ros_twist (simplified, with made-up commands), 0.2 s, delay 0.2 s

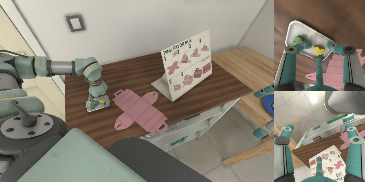R 416 -176 308, 0 0 -100, 0 100 0, 142, tips 0 -82 147, 71 41 147, -71 41 147. L 338 441 20, 0 0 -100, 91 41 0, 48, tips 0 32 147, 27 -16 147, -28 -16 147. Base. Head 33 49. Camera 91 44 590, 55 36 -75, 54 -84 0

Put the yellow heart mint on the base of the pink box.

right_twist: {linear: {x: 0.000, y: 0.000, z: 0.000}, angular: {x: 0.00, y: 0.00, z: 0.00}}
right_gripper: {position: 0.142}
right_thumb: {thumb_x: 0.000, thumb_y: 0.000, thumb_z: 0.000}
right_index: {index_x: 0.000, index_y: 0.000, index_z: 0.000}
right_middle: {middle_x: 0.000, middle_y: 0.000, middle_z: 0.000}
left_twist: {linear: {x: 0.001, y: 0.002, z: 0.002}, angular: {x: 0.00, y: 0.00, z: 0.00}}
left_gripper: {position: 0.037}
left_thumb: {thumb_x: 0.000, thumb_y: -0.005, thumb_z: 0.000}
left_index: {index_x: 0.000, index_y: 0.000, index_z: 0.000}
left_middle: {middle_x: 0.000, middle_y: 0.000, middle_z: 0.000}
cmd_vel: {linear: {x: 0.000, y: 0.000}, angular: {z: 0.00}}
head: {pan: 0.00, tilt: 0.00}
